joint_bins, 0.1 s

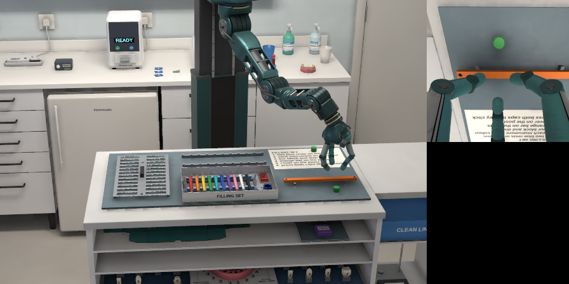R joints -13 53 56 22 -75 145, 668 173 80, 1 0 -100, -67 -74 0, 43, tips 0 -30 153, 26 15 152, -25 15 153. Torso joints 669. Base. Camera 2624 -856 1139, -87 26 -41, 29 96 0

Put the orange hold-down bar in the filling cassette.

132 124 132 131 127 124 75 128 128 128 128 128 128 128 128 128 128 128 128 128
